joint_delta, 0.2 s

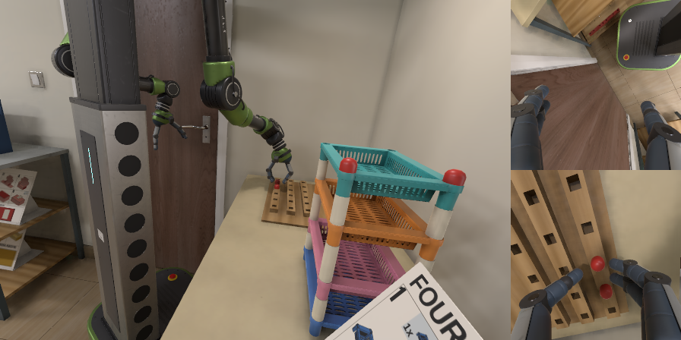R joints -6 3 70 -42 -67 -91, 474 -247 69, -1 1 -100, -37 93 1, 37, tips 0 -27 145, 12 27 146, -12 27 146. L joints -6 -39 125 0 -109 0, 208 208 191, 29 -3 -96, -95 9 -29, 126, tips 0 75 145, 12 -74 147, -12 -74 147. Torso joints 841. Base. Camera -393 -795 437, 75 59 -31, 64 -76 8

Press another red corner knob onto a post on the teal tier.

R496516439479532540496t500501500i500499500m500499500 B500500500
